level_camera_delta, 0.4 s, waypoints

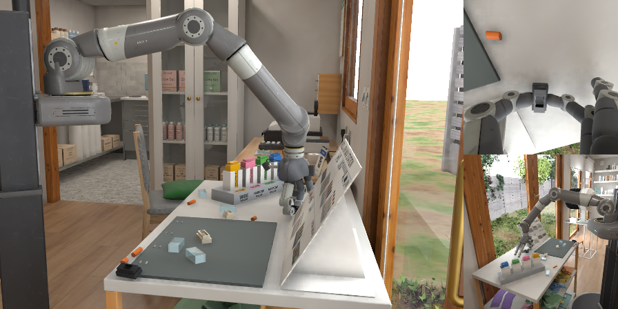R 196 413 1365, 4 100 5, 48 -6 87, 20, tips 0 -25 157, 30 102 173, 0 19 159, -30 104 173. Base. Camera 438, 0 17 99, 100 -1 0

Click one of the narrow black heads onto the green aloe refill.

R500482500500500500485t500513494i500497502m500479489r500496501 B500500500
